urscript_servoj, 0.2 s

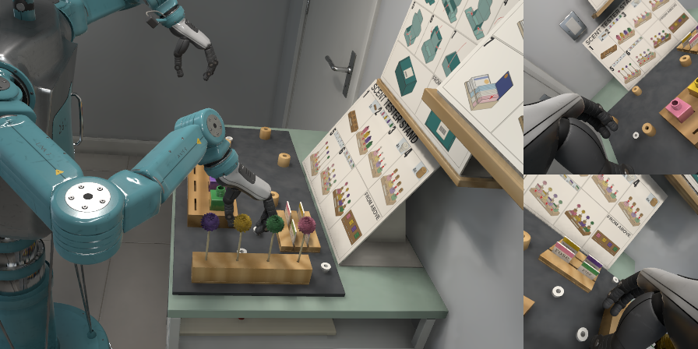R joints 84 55 -75 119 49 -85 72, 527 -242 95, 0 0 -100, 98 -18 0, 39, tips 15 20 124, 24 73 125, 6 73 125. L joints 106 66 -73 139 74 -92 70, 420 237 212, 0 0 -100, -100 1 0, 50, tips 15 -14 124, 24 -79 125, 6 -79 126. Torso joints 269. Base. Camera 376 -1062 715, 17 84 -52, 98 -12 13
servoj([1.4710, 0.9558, -1.3170, 2.0718, 0.8483, -1.4793, 1.2629]) # right
rq_move(153) # right
set_thumb([0.015, 0.020, 0.124]) # right
set_index([0.024, 0.073, 0.125]) # right
set_middle([0.006, 0.073, 0.125]) # right
servoj([1.8548, 1.1565, -1.2742, 2.4228, 1.2965, -1.5982, 1.2244]) # left
rq_move(123) # left
set_thumb([0.015, -0.014, 0.124]) # left
set_index([0.024, -0.079, 0.125]) # left
set_middle([0.006, -0.079, 0.126]) # left
set_torso([0.269])
set_base([0.000, 0.000, 0.0000])

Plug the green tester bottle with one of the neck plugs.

servoj([1.4137, 0.9562, -1.3473, 2.0635, 0.7791, -1.4281, 1.2881]) # right
rq_move(152) # right
set_thumb([0.015, 0.019, 0.124]) # right
set_index([0.023, 0.073, 0.126]) # right
servoj([1.8539, 1.1572, -1.2747, 2.4235, 1.2954, -1.5976, 1.2247]) # left
